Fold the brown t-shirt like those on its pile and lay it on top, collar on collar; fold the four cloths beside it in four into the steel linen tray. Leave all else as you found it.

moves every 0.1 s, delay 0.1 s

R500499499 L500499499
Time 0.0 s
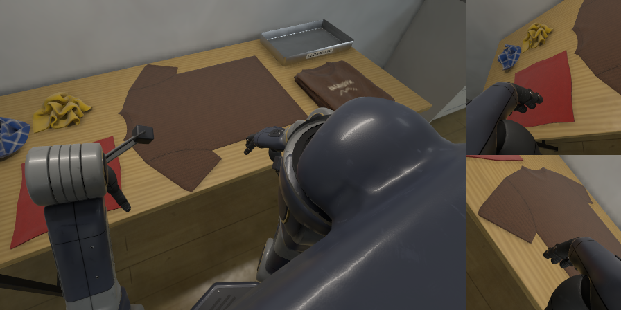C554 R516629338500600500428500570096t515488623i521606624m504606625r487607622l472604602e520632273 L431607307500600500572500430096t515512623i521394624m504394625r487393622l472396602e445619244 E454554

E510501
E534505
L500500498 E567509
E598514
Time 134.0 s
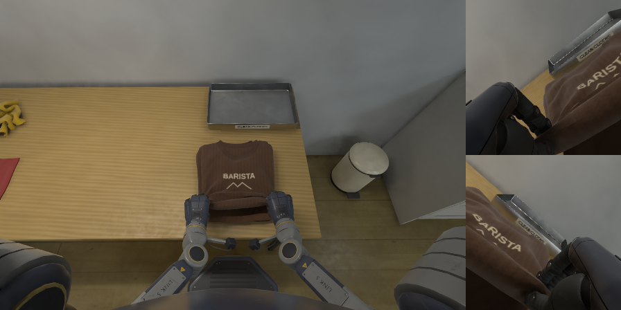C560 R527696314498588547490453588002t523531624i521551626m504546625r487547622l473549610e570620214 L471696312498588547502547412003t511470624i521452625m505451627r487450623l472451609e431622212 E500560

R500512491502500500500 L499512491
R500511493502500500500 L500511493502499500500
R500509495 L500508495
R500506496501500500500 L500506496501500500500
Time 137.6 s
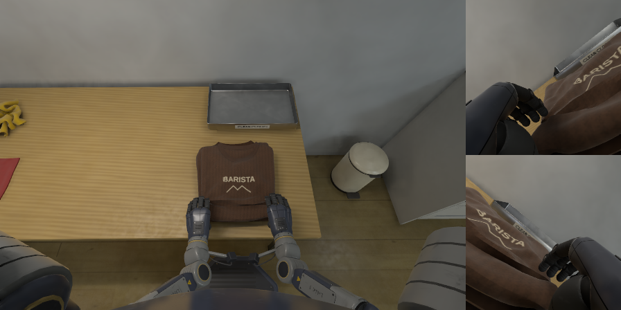C560 R528703311497581559490441580050t515515624i521580625m504580625r487581621l472582609e572622222 L470703309497581558502558419051t515485624i521419625m504420625r487419621l473417609e429625220 E500560

Rt500497500
R500501500 Lt500503500
R501501496499500500500 L499501496498500500500
R502500491497500499500 L497500492497500500500
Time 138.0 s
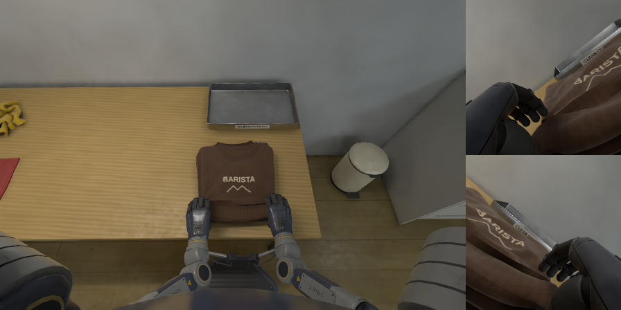C560 R528703311497581558490442581050t515515624i521580625m504580625r487581621l472582609e572622222 L470703308497582558502558418051t515485624i521419625m504420625r487419621l473417609e429624219 E500560

R505500487494500499500t500496501 L494500487495500500500t500504500
R509499486493500500500 L491499485493500500500t500502500
R515496487491500500500t500501500 L486496485491500500500t500499500
R519493489489501499500 L481493487489500499500e498485472
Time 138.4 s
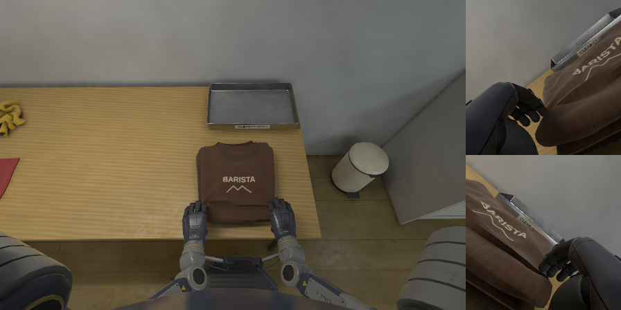C560 R532702305498587549490451587054t515511625i521580625m504580625r487581621l472582609e576618216 L466703302497587549502549413054t515488624i521419625m504420625r487419621l473417609e426621212 E500560

R520491493489500499500 L479491492489500499500
R520490498490500500500 L479489497490500500500
R520488501491500500500 L480488501491500500500
R519487502492500500500 L481487502492500499500
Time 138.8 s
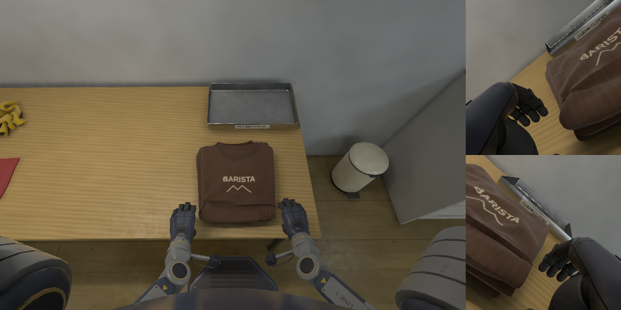C560 R541698303498594535490465593052t515513624i521580625m504580625r487581621l472582609e575613207 L457698300498594534502534406053t515487624i521420625m504420625r487419621l473417609e429614202 E500560

R515489502493500499500e476497481 L486489501493500500500
R510490503495500499500e484499489 L490490502496500500500e526495490
R507489504497500500500 L491490503497500500500e509497496
R507490503497500500500 L491491503497500500500e495499499
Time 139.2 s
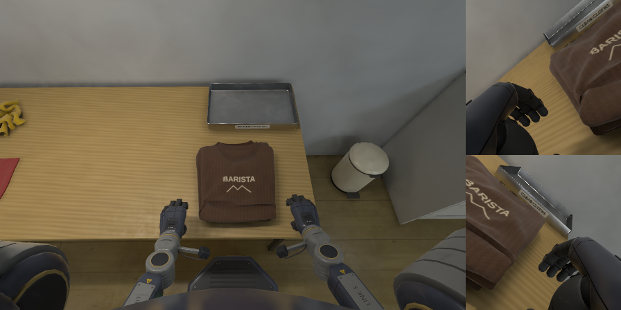C560 R546694304499596527490473596052t515513624i521580625m504580625r487581621l472582609e572612203 L452694301498596527503527404053t515487624i521420625m504420625r487419621l473417609e438612197 E500560

R510489505496500500500 L490489504496500500500e474500503
R512487508494500500500 L488486506494500500500e455500510
R510486508494500499500 L489487506494500500500e457499513
R507488507496500499500 L492490505495500499500e471499511
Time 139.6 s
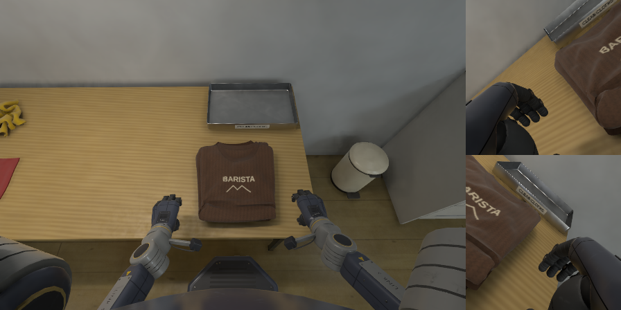C560 R550688306499598519489481598052t515513624i521580625m504580625r487581621l472582609e592606213 L447689303498598520503520402053t515487624i521420625m504420625r487419621l473417609e423612200 E500560

R504493504498500500500 L495493502497500500500
R501497501499500500500 L498497500
hold
R500500499 L500500499500500500500
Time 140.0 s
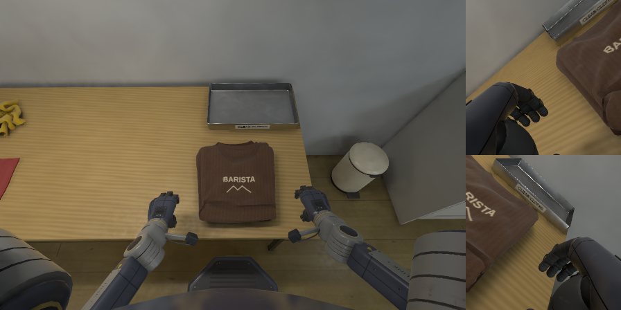C560 R552687307499599517489483598052t515513624i521580625m504580625r487581621l472582609e596604217 L446687303498599517502517402053t515487624i521420625m504420625r487419621l473417609e419612201 E500560

hold
hold
L499500500
hold
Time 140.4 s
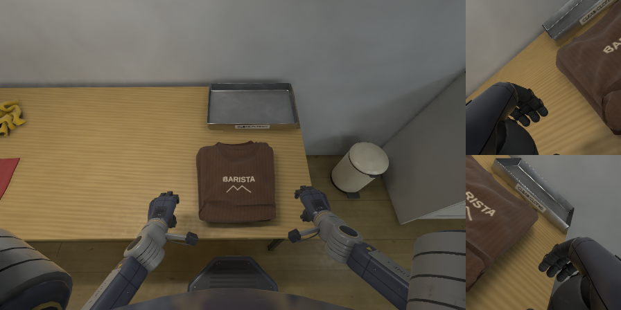C560 R552687307499598517489483598052t515513624i521580625m504580625r487581621l472582609e596604217 L446687303499599517502517401053t515487624i521420625m504420625r487419621l473417609e419612202 E500560

hold
Re503501501 L500499499e497503500
R500499500e505503501 Le496505499
Re506503501 Le496506499
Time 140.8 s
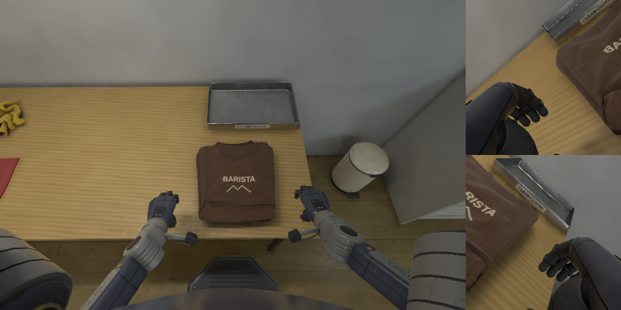C560 R551685307499598517489483598052t515513624i521580625m504580625r487581621l472582609e597603217 L446685303499599517502517401053t515487624i521420625m504420625r487419621l473417609e418611201 E500560

Re506504502 Le495507499
Re507505502 Le494509499
Re508506502 L500499500e494510499
Re509506502 Le493511499
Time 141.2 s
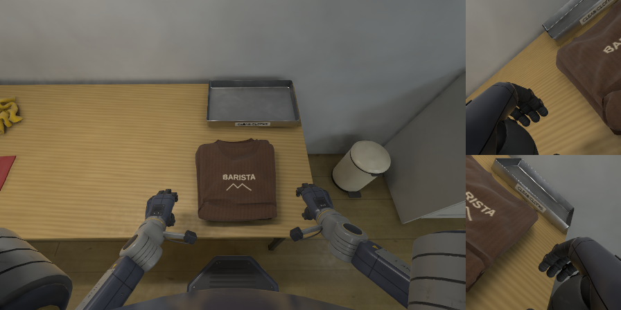C560 R552680307499598517489483598052t515513624i521580625m504580625r487581621l472582609e600601218 L446680303499599517502517401053t515487624i521420625m504420625r487419621l473417609e416610201 E500560

Re509507502 Le493512499
R500499499e509508502 Le493514498
Re510509503 Le493515499
Re510509503 Le493516499
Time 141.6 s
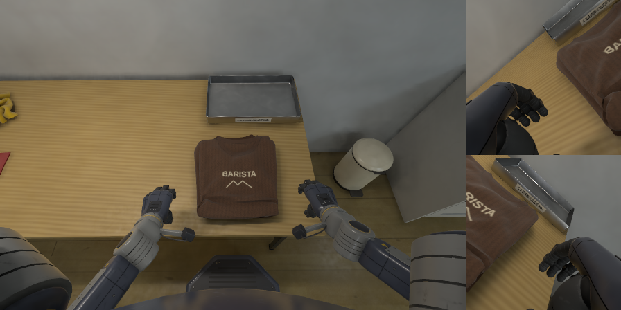C560 R552672307499598517489483598052t515513624i521580625m504580625r487581621l472582609e604596219 L446672303499599517502517402053t515487624i521420625m504420625r487419621l473417609e413608200 E500560

Re509509503 Le493516499
Re508509503 Le494516499
Re508509503 Le495516499
Re508509503 Le495517500
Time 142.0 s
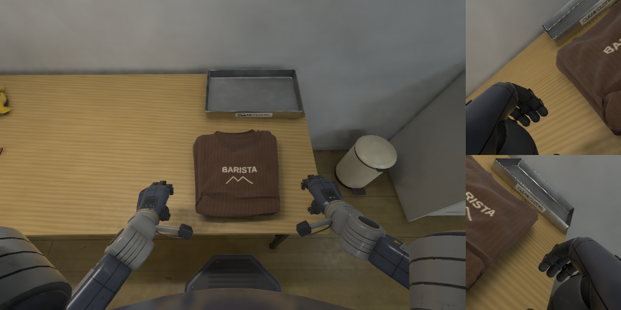C560 R552663307499598517489483598052t515513624i521580625m504580625r487581621l472582609e608591220 L446663303499599517502517402053t515487624i521420625m504420625r487419621l473417609e410606200 E500560

Re508510503 Le495518500
Re507510504 Le495519501
Re507509504 Le496519501
Re507509504 Le496519501
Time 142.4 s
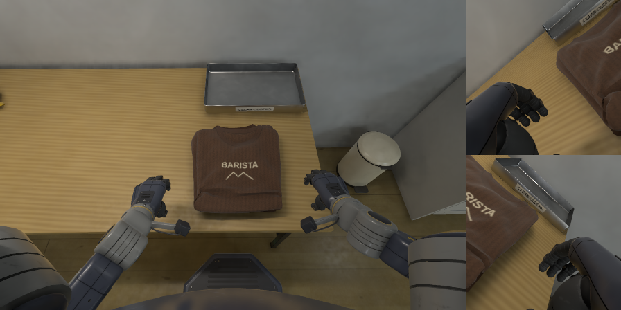C560 R552654307499598517489483598052t515513624i521580625m504580625r487581621l472582609e611586221 L446654303499599517502517402053t515487624i521420625m504420625r487419621l473417609e408605200 E500560

R499500500e507509504 Le497520502
Re505511502 Le497520502
Re502514497 Le498521502
Re500516494 Le498522503
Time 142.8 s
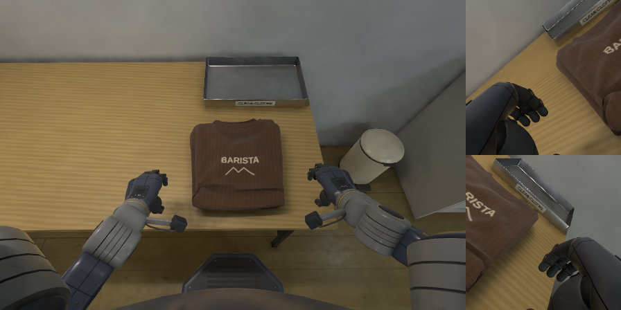C560 R551645307499599517489483598052t515513624i521580625m504580625r487581621l472582609e613582222 L446645303499599517502517402053t515487624i521420625m504420625r487419621l473417609e407605201 E500560

Re499516494 Le499520503
Re498514494 L500501500e500516503
Re498512495 Le500513502
Re498510496 Le500510502
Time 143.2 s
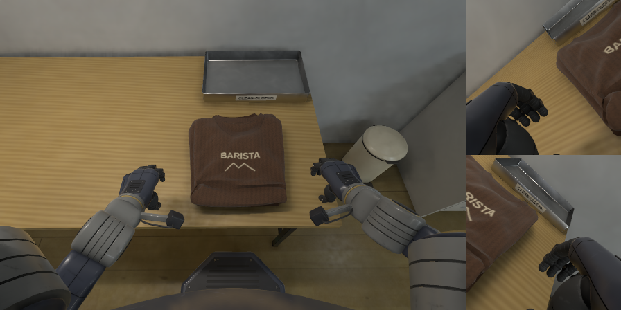C560 R552639307499599517489483598052t515513624i521580625m504580625r487581621l472582609e612582219 L447639303499599517502517402053t515487624i521420625m504420625r487419621l473417609e407606202 E500560

R500501500e499507498 L499500499e500508501
Re500505499 Le500506501
hold
hold
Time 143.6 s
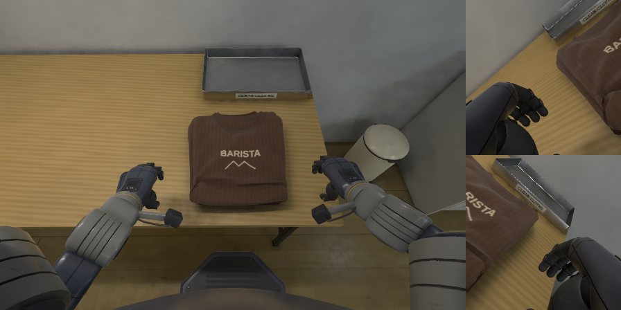C560 R552637307499599517489483598052t515513624i521580625m504580625r487581621l472582609e612582219 L446637303499599517502517401053t515487624i521420625m504420625r487419621l473417609e407606203 E500560

hold
hold
Lt506497501i501495500m500499500
Lt532480498i502479498m500488501r500495501l499499500
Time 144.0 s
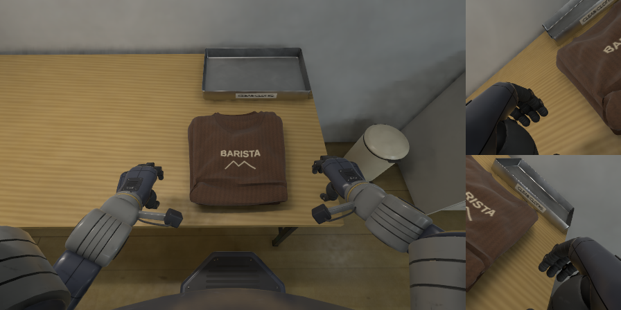C560 R552637307499599517489483598052t515513624i521580625m504580625r487581621l472582609e612582219 L446637303499599517502517401053t516486625i521419625m504419625r487419621l473417609e407606203 E500560

Lt551457484i503459490m500465501r499478500l497492498
Lt547438466i504452479m500445490r497457492l493480493
Lt516432455i504465480m500447480r496451483l490466481
Lt490447463i503481486m501468482r497465482l491471481
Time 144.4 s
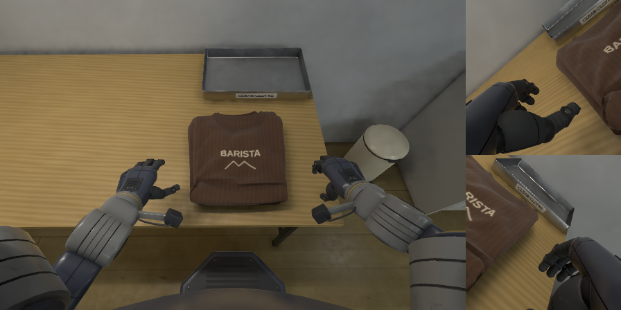C560 R552637307499599517489483598052t515513624i521580625m504580625r487581621l472582609e612582219 L446637303499599517502517401044t573426595i525369608m504365618r485377615l466397602e407606203 E500560

Lt484470478i501491492r498483488l495481484
Lt493491493i501493493m500492492r499492492l498493492
Lt494497500m500493493r499493493l499497496
Rt506503501i500505500m500501500
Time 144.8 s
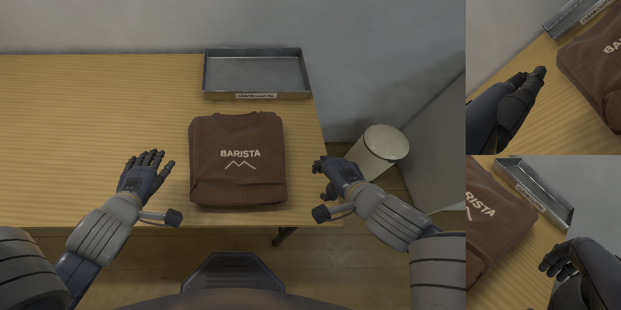C560 R552637307499599517489483598052t515513624i521580625m504580625r487581621l472582609e612582219 L446637303499599517502517401029t559398574i527358598m504349604r483358601l461378586e407606203 E500560

Rt532520498i502522497m500512501r500506501l500502500 Li500499499
Rt551543484i503543488m500535501r499519501l497509498 Lt499499500
Rt547562466i505549480m500555490r496547489l493520493 Lt501500499r500499499
Rt516568455i504536480m500553480r496552480l490533481 Lt499499499
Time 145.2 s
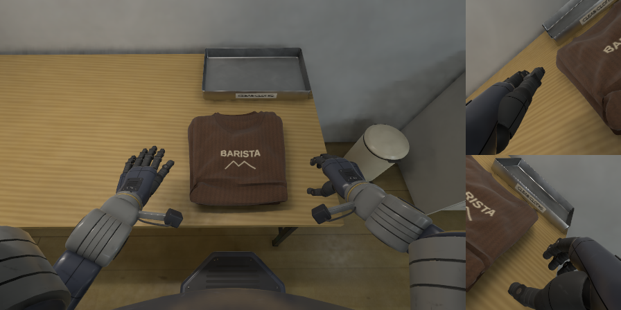C560 R552637307499599517489483598052t566551611i524621615m504615626r486603622l469592607e612582219 L446637303499599517502517401030t556396575i527357597m504346602r482355597l460377585e407606203 E500560

Rt490552463i502518486m500532482r497536482l491530479 Lt498499500r500499499
Rt485530478 Lt499500500r500499499
Rt489511493i501506493m500508493r499508492l498508492 Lt501500500
Rt495503499m500507494r499506493
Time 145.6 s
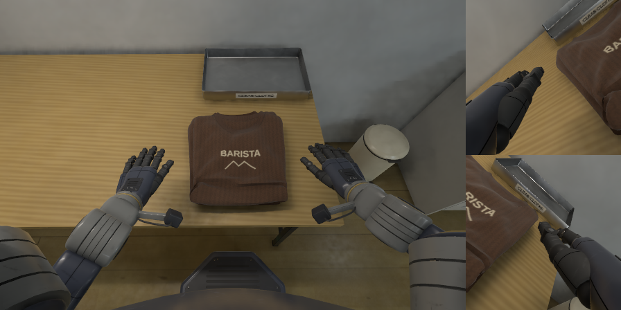C560 R552637307499599517489483598026t559603574i526640601m504648608r483640603l460622586e612582219 L446637303499599517502517401029t555396574i527357597m504346602r482353596l460377585e407606203 E500560

R499501500501499500500m500506494 L500501500501501499500t501500500
R498502500502497501500t498501500e497500494 L501502501502504499500
R496504501503494502500e496500490 L502504502503507499500t499500500
R495506501504492502500e495500489 L504506503505509499500
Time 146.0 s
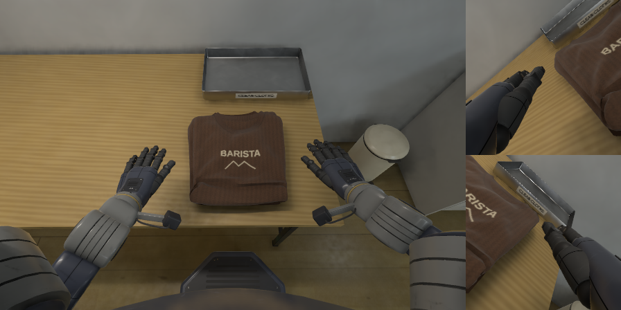C560 R551638308497598520485480597029t556604574i527643597m504654602r482644597l460623585e611582216 L447638304501598520497520402029t556396574i527357597m504346602r482353596l460377585e405603202 E500560

R494508502505490502500e495500490 L505508504506511498500
R492509502506489503500t501500500e497499492 L507510504506513498500
R491509502507488503500e498499495 L507510504507514498500
R491510502507488503500e500499499 L508510504507514498500
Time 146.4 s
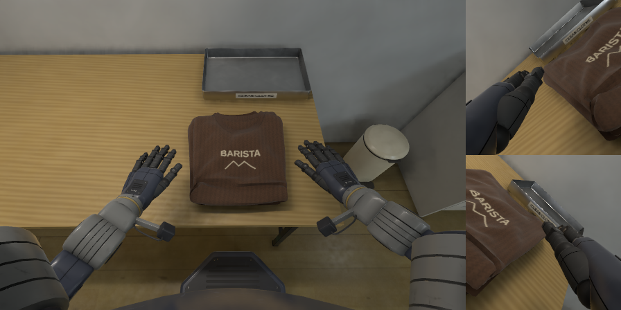C560 R547641309490596527470471591030t557604574i527643597m504654602r482644597l460623585e610582213 L450642306508596528479529406030t555396574i527357597m504346602r482353596l460377585e397597202 E500560

R491510502506488503500t499500500e503499503 L508510503507514498500
R490511501506488503500 L509511502507514498500
R490511501506488503500 L509511502507514498500
R490511500506488503500 L510511502507514498500
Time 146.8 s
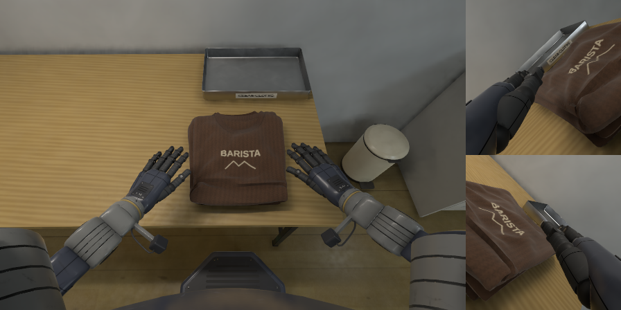C560 R543646310480592533456461581030t557603574i527643597m504654602r482644597l460623585e611582216 L455646308517592535461539416030t555396574i527357597m504346602r482353596l460377585e389593207 E500560

R490511500506488503500t498501500 L510511501506514498500
R489511500506487503500t501500500 L511511500506514498500
R488511500504486502500t501500500 L511512500504515498500
R488512500501486501500t501500500 L512512500502515499500
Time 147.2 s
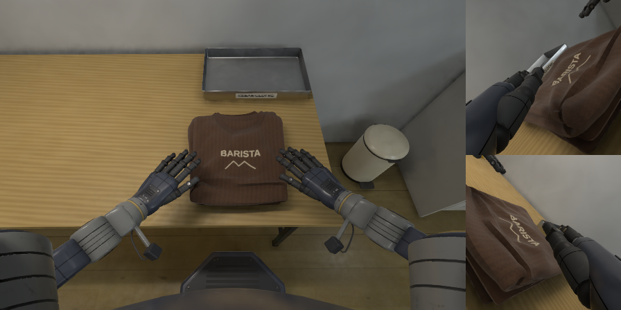C560 R538651311470588536443453567030t557604574i527643597m504654602r482644597l460623585e613583223 L460651308528589537445546430030t555396574i527357597m504346602r482353596l460377585e382591218 E500560

R487512500500485500500 L513512501500515500500
R486512500500484500500t499500500 L514512501500516500500
R486512500500484500500 L515512501500516500500
R485512499500485500500 L516512500500515500500
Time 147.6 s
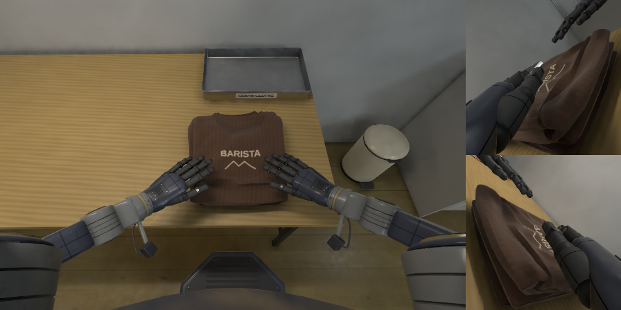C560 R531656310462588527428453552029t556604574i527643597m504654602r482644597l460623585e617581240 L466656308536589530430546445030t555396574i527357597m504346602r482353596l460377585e375589237 E500560

R485511498500486500500e499503532 L516511499500514500500
R486510498500487500500e497506526 L514511499500513500500
R488509498500489500500e496506521 L512509499500511500500
R491507498500491500500e496505516 L509506499500509500500
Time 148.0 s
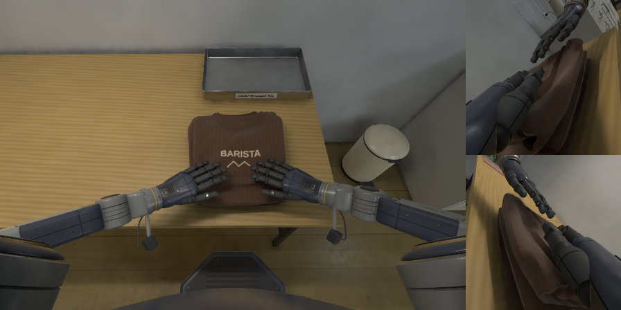C560 R525661309458588519420453537030t556604574i527643597m504654602r482644597l460623585e616583252 L473661308541589522421546460030t555396574i527357597m504346602r482353596l460377585e375588253 E500560

R495504498500495500500 L506503499
L502502499500502500500
hold
hold
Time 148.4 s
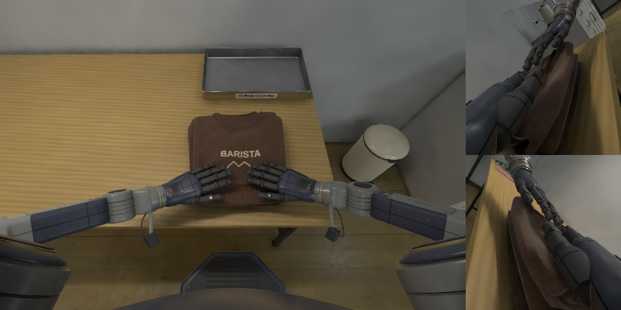C560 R524662309457588517418453533030t556604574i527643597m504654602r482644597l460623585e616584254 L474663308542589520419546464030t555396574i527357597m504346602r482353596l460377585e375588258 E500560

hold
R500503500 L500503499e502506494
R500506499e497508497 L500506499e503509492
R499510499e495513494 L500510499e504511494
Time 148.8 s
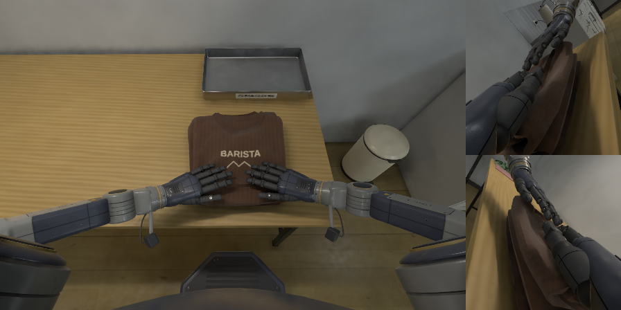C560 R524664309457589517418453533030t556604574i527643597m504654602r482644597l460623585e615586253 L474664308542589520419546464030t555396574i527357597m504346602r482353596l460377585e376590256 E500560

R500513499e493516493 L500513499e505511497
R500515499e492516492 L500515499e506510498
R500514499e492516492 L500514499e506510499
R500511499e493513494 L500512499e505508499
